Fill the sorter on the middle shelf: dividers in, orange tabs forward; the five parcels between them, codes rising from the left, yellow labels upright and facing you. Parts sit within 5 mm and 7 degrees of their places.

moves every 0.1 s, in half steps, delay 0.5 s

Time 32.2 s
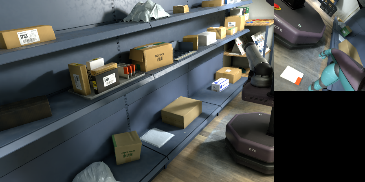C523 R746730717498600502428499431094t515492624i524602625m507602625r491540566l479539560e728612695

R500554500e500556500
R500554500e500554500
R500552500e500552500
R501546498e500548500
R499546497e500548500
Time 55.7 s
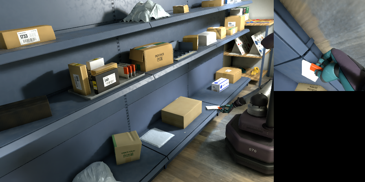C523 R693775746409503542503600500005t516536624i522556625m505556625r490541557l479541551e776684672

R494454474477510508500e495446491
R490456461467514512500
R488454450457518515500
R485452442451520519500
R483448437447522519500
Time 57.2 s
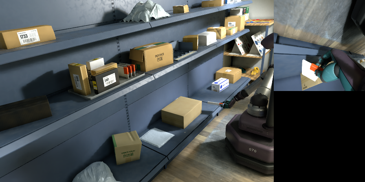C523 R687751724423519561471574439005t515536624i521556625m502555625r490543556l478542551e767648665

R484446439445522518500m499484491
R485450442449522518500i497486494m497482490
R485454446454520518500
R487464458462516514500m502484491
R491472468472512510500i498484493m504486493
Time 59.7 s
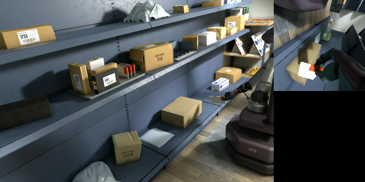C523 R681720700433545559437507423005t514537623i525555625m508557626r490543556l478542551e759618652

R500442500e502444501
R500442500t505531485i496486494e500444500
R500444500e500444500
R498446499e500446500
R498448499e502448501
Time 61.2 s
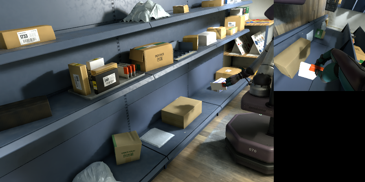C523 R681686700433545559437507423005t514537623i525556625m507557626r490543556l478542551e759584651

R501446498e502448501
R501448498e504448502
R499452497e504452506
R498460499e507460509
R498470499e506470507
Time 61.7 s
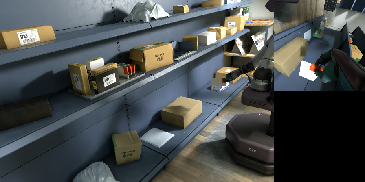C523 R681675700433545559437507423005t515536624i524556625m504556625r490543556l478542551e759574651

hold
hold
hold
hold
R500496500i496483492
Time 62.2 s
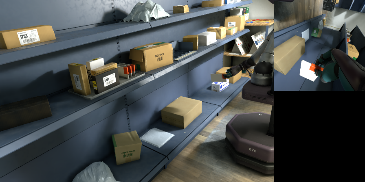C523 R681666700433545559437507423005t515536624i524556625m504556625r490543556l478542551e760565653

R500490500e500492500
R500482500e500482500
R501470498e500470500
R501460498e500458500
R501448498e499448497
R500438500e496440494
R500432500e495436491
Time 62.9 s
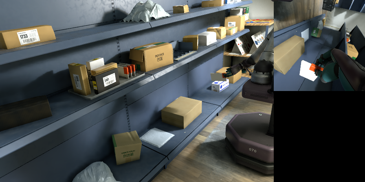C523 R681665700433545559437507423005t515536624i525556625m504556625r490543556l478542551e760563652

R500434500e494436493
R499438497e497440497
R499442497e500442500
R499442497e502444501
R500440500e500442500
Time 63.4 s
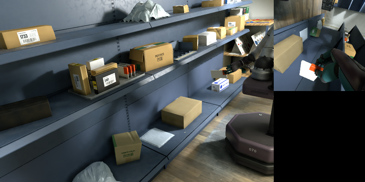C523 R681655700433545559437507423005t515536624i525556625m504556625r490543556l478542551e759552652

R500442500e502444501
R500442500e500444500
R500444500i495482491e502446501
R500442500e500444500
R500444500e502444501
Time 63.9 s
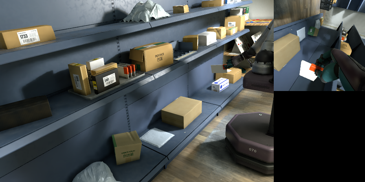C523 R681643700433545559437507423005t515536624i525556625m504556625r490543556l478542551e759540651

R501442498e500442500
R499442497e500442500
R499440497e499442497
R498444499e500444500
R500444500e500446500
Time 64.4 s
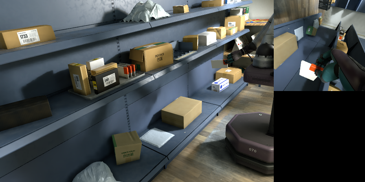C523 R681632700433545559437507423005t515536624i525555625m504556625r490543556l478542551e759529651

R500446500e502446501
R501446498e502446501
R501446498e502446501
R501444498e500444500
R500444500e500444500
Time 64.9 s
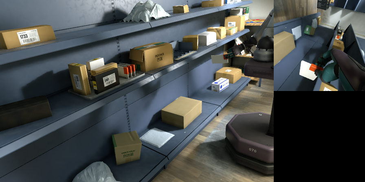C523 R681620700433545559437507423005t515536624i525555625m504556625r490543556l478542551e759518651

R500444500e502446501
R498448499t505531485i494481491e503448503
R499454497e506452507
R499462497e506462507
R501474498e505474504
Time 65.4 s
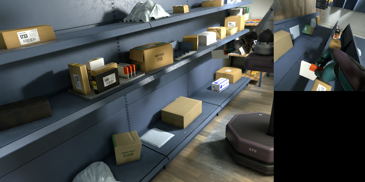C523 R681609700433545559437507423005t515536624i525555625m504556625r490543556l478542551e759507651

hold
hold
hold
R485482489501500503500
R468466478500502506500
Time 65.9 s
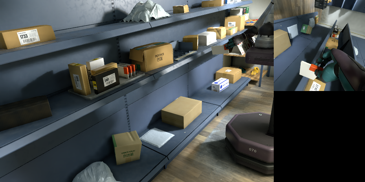C523 R681600700433545559437507423005t515536624i526555625m504556625r490543556l478542551e760498653

R446448467500502511500t505532485i494481490e473466476
R430438460499502513500e460456475
R416434461499502513500
R406438466499502513500i499483492
R399448478499502513500
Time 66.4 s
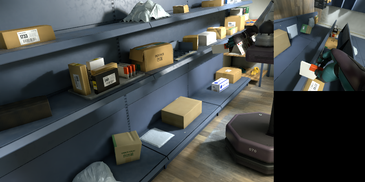C523 R680598700433545559437507423005t515536624i526555625m504556625r490543556l478542551e759496652

R394458489499502513500
R393468502500502511500t503532485i496481491m501485492
R392476510
R392484516500500506500i494480490m501485492
R391490522500500504500t504533484i491481490m499486492
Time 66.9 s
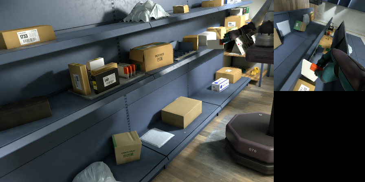C523 R665586693431540560435501424005t515536624i522556625m504555624r490543556l478542551e751490648

R392494525500500504500i492482490m500485491
R394496528500502504500t506534484i496483491m503482489
R396498531500502504500i496484492m502484491
R400500533i498485493
R407504537501500503500t504535483i503488495m500489494
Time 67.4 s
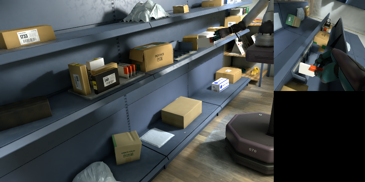C523 R643581695429536560434497425005t513534624i525553624m502555625r490543556l478542551e747493659

R416508541501500503500
R425512547t502534483i499484493
R435514549t501533484i497482491
R444514546
R454512539i500483492m499488493
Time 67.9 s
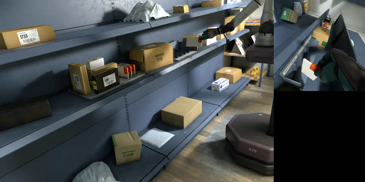C523 R622580701429535561434496425004t516534624i519555624m505553624r490543556l478542551e737502673

R470508526i503485494m499487493
hold
Rt502531485i497483492m497487493
Rm498485492
hold
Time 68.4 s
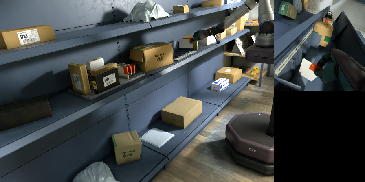C523 R608583710428534561434495425004t515536624i517556624m506555625r490543556l478542551e728509682

Ri503485494m500485492
hold
hold
R502496496i499484493m496487494
hold
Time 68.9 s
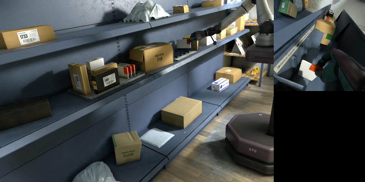C523 R605584713428534561434495425005t514536624i517556624m505556625r490543556l478542551e726510684

hold
Ri495484492m496484491
Rt505531485m497483490
Rt507531485i497485493m498482490
Ri502485493m499482490
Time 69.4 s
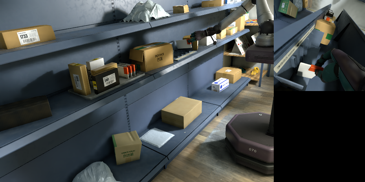C523 R605584713428534561434495425005t514536624i524554625m509558626r490543556l478542551e726510683

R500502500497498503500i501486494m497484492
R497508501492498510500i497485493m495485492
R495514502488496514500
R493516501487494516500t508531485m496483491
R493514501488494513500
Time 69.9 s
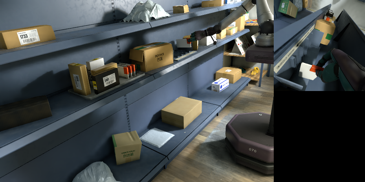C523 R605584713428534561434495425004t511536623i522554624m509557625r490543556l478542551e726510683

hold
Rt510532485i493485493
R501500498499500502500
hold
Rt510532484i498485493
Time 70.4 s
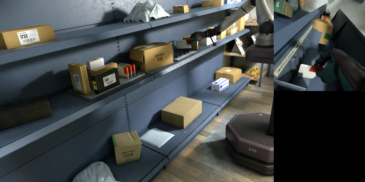C523 R604586713425533557436486424004t511536623i527553624m509558626r490543556l478542551e726516687

hold
R503500499498504504500
R503502499497506507500
R501506498496508509500
R499512497
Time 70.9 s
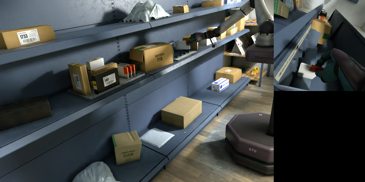C523 R603587713423532555438483424005t513536624i521555625m510557625r490543556l478542551e726517688

R498518499500504504500t509532484i495484492m495483490
R497524503502502505500e504540517
R497524503506500507500
R497524501507500509500
R500522500507500509500m501487493
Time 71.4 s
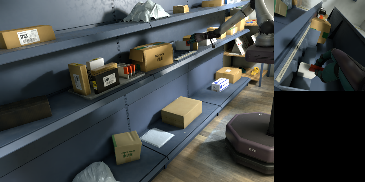C523 R603588713424530557436479426004t514536624i525554625m510557625r490543556l478542551e728521690

R501520498508500507500
R501514498t501532484m500490494
hold
Rt497531485m498491495
hold
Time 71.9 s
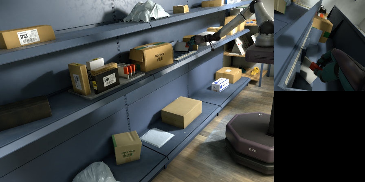C523 R603592714423526559436478426004t520536624i521558625m504552623r490543556l478542551e729529693

hold
Rt496527488i500483493m499493496
Rt495525489i500484493m499494497
Rt494523491i499485494m499495498
Rt495522491i497487495
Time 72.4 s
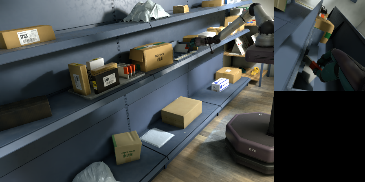C523 R603594714423522559437479426003t521536624i521558625m506552623r490543556l478542551e729532694

Rt495521492
Rt495520492i498488495m499494497
hold
Ri498489496m499495498
Rt495519493
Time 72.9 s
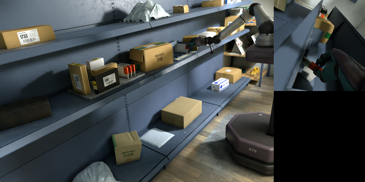C523 R603594714423522559437479426005t519535624i524557625m507554624r490543556l478542551e729532694

hold
R503496499503500499500
R503490497506502496500t494519493
R504482495512502492500
R505476493515504489500
R505474493518504488500t497520492i499492496
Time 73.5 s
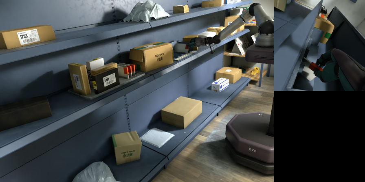C523 R603594714423522559437478426005t518535624i523557625m506554624r490543556l478542551e729532694

R507472494520504489500
R508474492518504488500
R508476492517502490500
R504482491512502492500t500518493i498492497m500490495
R502488494509500495500
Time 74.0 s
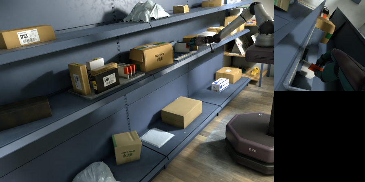C523 R603592714424521562435486425006t515535624i523556625m506556625r490543556l478542551e730528692

hold
Rt503517494i498493498
Rt504518494m498489495
hold
hold
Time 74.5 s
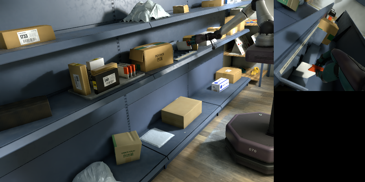C523 R604588713427520566433499426005t511536624i524555624m507558626r490543556l478542551e730521689

R501496498498500506500
R500492500494498510500
R500492500492498514500t504518493m499489494
R499492502489498515500
R500496500489496517500
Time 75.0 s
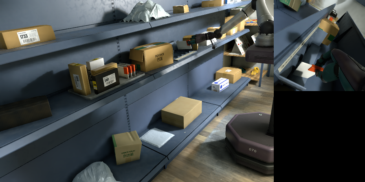C523 R604587713427520566433500426005t512536624i523555625m507558626r490543556l478542551e730521689

R499496502489496517500
R500498500491496518500t505518493
R500498500491498518500
R500500500491498518500
R500500500492498514500
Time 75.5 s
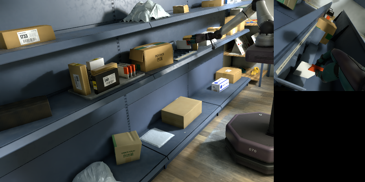C523 R604586713425517564434492425005t513536624i523555625m507558626r490543556l478542551e731525690

R500500500494498510500
hold
hold
hold
hold
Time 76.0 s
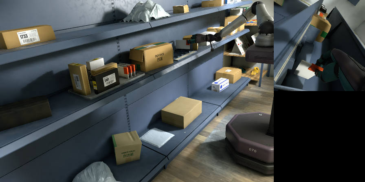C523 R604586713422513561437479425006t514536624i523556625m507557625r490543556l478542551e733532693

R499498497503498497500
R500498500506498492500
R500498500507498488500
R500498500507498488500
R501500498507496488500
R501500498507496488500
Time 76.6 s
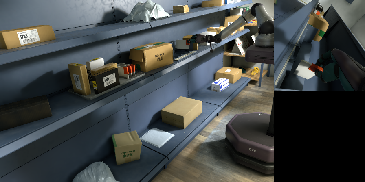C523 R603586713421512560439475425006t514536624i523556625m507557625r490543556l478542551e733533693

R500500500508496486500t505518494m498489495
R500498500507498488500
hold
hold
R501498498501500498500t503519493m500492496
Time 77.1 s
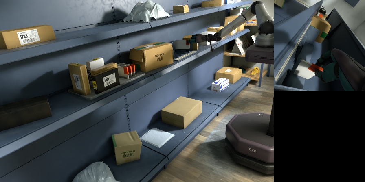C523 R603586713421515559439483423006t514536624i523556625m507557625r490543556l478542551e731527692

hold
hold
R507500503
R511502509
R513502512
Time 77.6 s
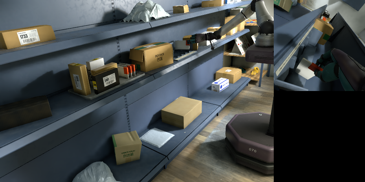C523 R603586714421518559439489422006t516535624i523556625m506555625r490543556l478542551e730524690

R508502508
R503506503
R500510500
R499514497
R499514497
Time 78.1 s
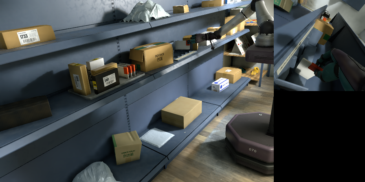C523 R604587714421518559439490422006t516535624i523556625m506556625r490543556l478542551e730523690

R501510498
R501506498
hold
hold
hold
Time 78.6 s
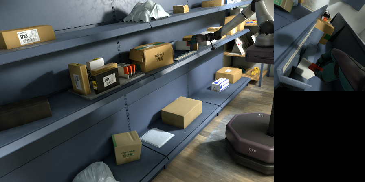C523 R605589715421518559439490422006t516535624i523556625m506556625r490543556l478542551e730525691

R497498497506500496500t502519493
R494498493509500493500
R492498492515498491500
R490498492515498489500
R492498492515500491500
R492502492514500493500
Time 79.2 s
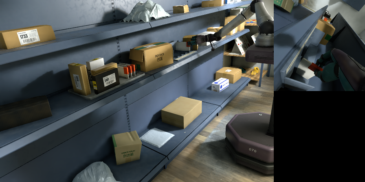C523 R605590715421518559439490422006t516535624i523556625m506556625r490543556l478542551e730526691

R496508494513500501500
R500516496511500505500
R501522498510500508500
R501522498508500508500
R501516498
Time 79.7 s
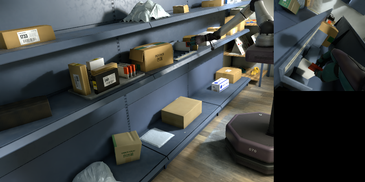C523 R603590714422518560439501421006t515535624i523556625m506556625r490543556l478542551e728523690

R502508496503500503500
hold
hold
hold
Rt501519493
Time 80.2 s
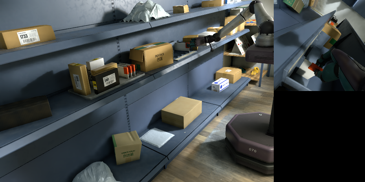C523 R602593714422511561439505421006t515535624i523556625m506556625r490543556l478542551e728529693

hold
Rt501515495i499494497m499494497
Rt501505499i500498499m500498499
Rt500499500i500501500m500501500
Rt500497500i500503500m500503500
Rt500495500i500505500m500505500
Rt501494500i500507500m500507500r500500503l501498502
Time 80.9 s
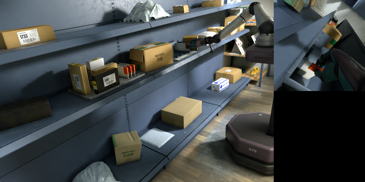C523 R602594714422510561439504421006t515535624i523556625m506556625r490543556l478542551e728530693

Rt501497500i500505500m500505500r500499504l501497503
Ri500502500r500498507l501498506
Rt500501500r500499504l500499505
Rr500501504
R500498500r500500502l500500502
